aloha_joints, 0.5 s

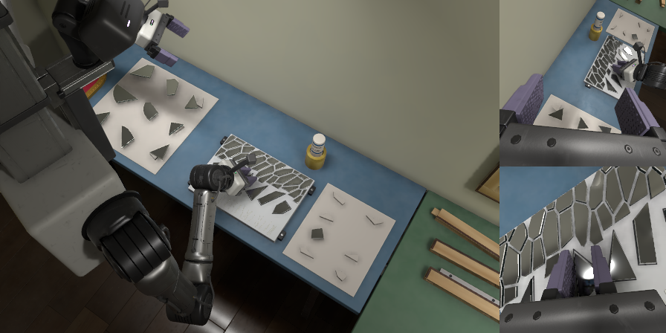R joints 1 11 -39 117 -25 -81 -131, 426 -96 37, 70 -12 -70, -16 -99 0, 24. L joints 137 65 -146 135 74 -15 -157, 440 204 341, 49 -66 -57, -81 -59 0, 94. Torso joints 469. Base. Camera 11 -609 1323, 30 37 -88, 76 -65 -1
[2.400, 1.137, -2.556, 2.362, 1.298, -0.264, -2.734, 1.00, 0.019, 0.193, -0.684, 2.048, -0.434, -1.419, -2.292, 0.25, 0.469, 0.000, 0.000, 0.000]

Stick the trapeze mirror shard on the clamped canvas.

[2.400, 1.137, -2.556, 2.362, 1.299, -0.264, -2.736, 1.00, 0.029, 0.191, -0.683, 2.076, -0.426, -1.452, -2.309, 0.74, 0.469, 0.000, 0.000, 0.000]
